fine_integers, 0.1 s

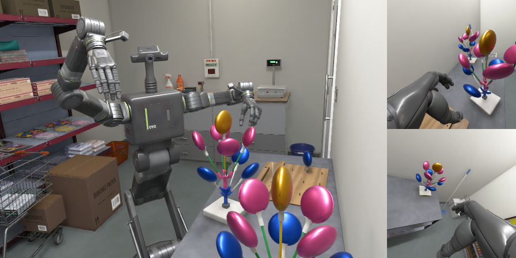R 517 -321 1409, 0 0 -100, 100 0 0, 96, tips 15 -12 123, 21 106 124, 4 106 125, -13 107 122, -28 104 102. L 343 337 1157, 16 -43 -89, -98 2 -19, 66, tips 15 -6 125, 24 -87 126, 6 -87 125, -10 -40 66, -21 -39 60. Base. Camera 1467 -534 1547, -85 44 -28, 47 88 -6
51698,-32094,140930,-22174,-22182,23,9600,1493,-1202,12307,2112,10564,12424,394,10632,12533,-1255,10667,12163,-2815,10435,10223,34301,33722,115706,19775,-21007,6529,6595,1520,-642,12460,2369,-8736,12561,599,-8739,12504,-983,-3988,6605,-2129,-3916,6003,0,0,0

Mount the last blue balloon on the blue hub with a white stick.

51705,-32099,140918,-22179,-22184,34,9600,1492,-1200,12307,2112,10562,12425,393,10631,12533,-1256,10666,12164,-2816,10434,10224,34304,39200,113595,21043,-19704,6031,6589,1526,-643,12461,2286,-8773,12557,591,-8776,12512,-985,-3988,6610,-2102,-3920,6012,6,6,-3
